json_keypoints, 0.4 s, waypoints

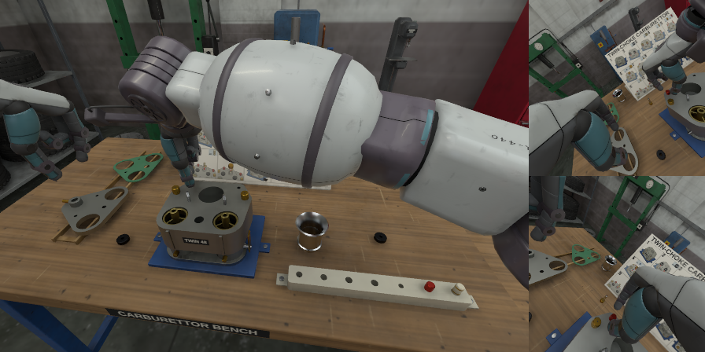R 791 90 976, 1 0 -100, 95 32 1, 11, tips 21 36 153, 24 80 155, 9 54 88. L 702 279 1044, 0 1 -100, -100 2 0, 23, tips 21 -28 154, 23 -88 155, 8 -54 93. Camera 385 -147 1284, 80 14 -59, 16 -99 -1
{"right": {"points": [789.2, 90.6, 1095.9, 776.1, 85.1, 975.7, 805.2, 95.0, 976.1], "thumb": [21.2, 35.9, 153.0], "index": [23.5, 79.9, 155.2], "middle": [8.6, 54.3, 88.0]}, "left": {"points": [702.5, 278.4, 1163.8, 681.0, 280.0, 1043.8, 723.7, 278.9, 1043.7], "thumb": [21.3, -28.0, 153.5], "index": [22.6, -87.9, 155.2], "middle": [8.3, -54.2, 93.4]}}

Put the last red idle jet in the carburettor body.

{"right": {"points": [778.0, 58.3, 1130.6, 765.8, 53.5, 1010.4, 795.0, 60.6, 1010.8], "thumb": [21.3, 36.1, 153.0], "index": [23.5, 79.7, 155.2], "middle": [8.7, 54.0, 92.5]}, "left": {"points": [702.2, 278.4, 1164.0, 680.4, 280.0, 1044.1, 723.6, 278.9, 1044.0], "thumb": [21.4, -27.7, 153.5], "index": [22.5, -88.1, 155.1], "middle": [8.2, -54.1, 93.3]}}
